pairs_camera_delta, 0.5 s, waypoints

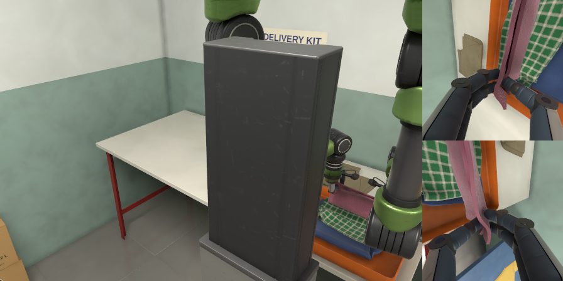R 646 217 1134, 46 44 77, 47 -86 21, 0, tips 0 -21 143, 12 -4 144, -12 -4 145. L 493 162 1256, 46 44 77, -47 86 -21, 0, tips 0 21 143, 12 4 144, -12 5 144. Base. Camera 1704, -2 -90 -43

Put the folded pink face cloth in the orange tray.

R: position x=-9 y=+54 z=+8 rotation rx=-4.2 ry=-1.2 rz=+4.0 thumb thumb_x=+0 thumb_y=+22 thumb_z=-9 index index_x=+0 index_y=-15 index_z=-9 middle middle_x=+0 middle_y=-16 middle_z=-9 | L: position x=-9 y=+54 z=+9 rotation rx=-4.1 ry=-1.4 rz=+3.8 thumb thumb_x=+0 thumb_y=-20 thumb_z=-8 index index_x=+0 index_y=+15 index_z=-9 middle middle_x=+0 middle_y=+15 middle_z=-9 | base forward=+0 left=+0 turn_left=+0.0
